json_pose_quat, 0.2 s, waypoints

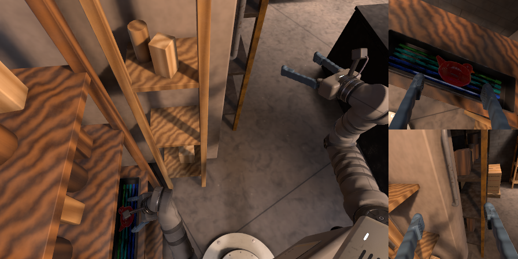R 519 -373 1307, 96 -4 -29, -4 -100 0, 113. L 483 339 849, 24 54 -80, 96 -25 11, 108. Camera 197 167 1838, 46 -21 -86, -47 -88 -4
{"right": {"position": [0.519, -0.373, 1.307], "rotation": [0.011, 0.804, -0.017, 0.595], "gripper": 0.113}, "left": {"position": [0.483, 0.339, 0.849], "rotation": [0.144, -0.742, -0.593, -0.277], "gripper": 0.108}}

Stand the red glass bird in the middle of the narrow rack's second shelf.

{"left": {"position": [0.494, 0.350, 0.823], "rotation": [0.175, -0.739, -0.582, -0.290], "gripper": 0.103}}
